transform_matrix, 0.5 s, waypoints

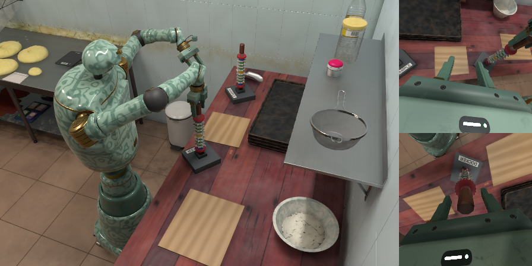R 467 67 1139, 0 0 -100, 42 91 0, 69. L 453 330 1208, 59 -38 -71, -53 -85 1, 50. Base. Camera 614 -1205 2120, -9 75 -66, 100 8 -4
right matrix: -0.907 0.421 0.000 0.467 0.421 0.907 0.002 0.067 0.000 0.002 -1.000 1.139; gripper: 0.069
left matrix: 0.606 -0.528 0.595 0.453 -0.372 -0.849 -0.376 0.330 0.703 0.007 -0.711 1.208; gripper: 0.050
base: 0.000 0.000 0.000

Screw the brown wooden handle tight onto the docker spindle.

right matrix: -0.907 0.422 0.004 0.466 0.422 0.907 0.000 0.067 -0.004 0.001 -1.000 1.163; gripper: 0.070
left matrix: 0.610 -0.522 0.596 0.453 -0.368 -0.853 -0.370 0.329 0.701 0.007 -0.713 1.208
